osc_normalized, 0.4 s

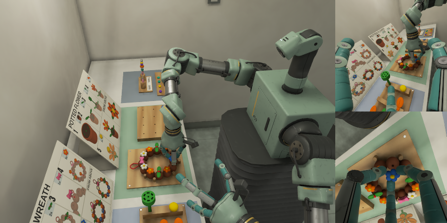R 444 21 83, 0 0 -100, 88 48 0, 23, tips 0 -19 146, 17 10 146, -18 10 146. L 407 291 294, 52 -85 -7, -82 -52 23, 142, tips 0 82 147, 71 -41 147, -71 -41 147. Base. Camera 515 683 871, -6 -77 -63, -100 9 -1

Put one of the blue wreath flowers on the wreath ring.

[0.001, 0.000, -0.020, 0.000, 0.000, 0.000, 0.89, 0.000, 0.000, 0.000, 0.000, 0.000, 0.000, 0.000, 0.000, 0.000, 0.000, 0.000, 0.000, 0.000, 0.000, 0.000, -1.00, 0.000, 0.000, 0.000, 0.000, 0.000, 0.000, 0.000, 0.000, 0.000, 0.000, 0.000, 0.000]
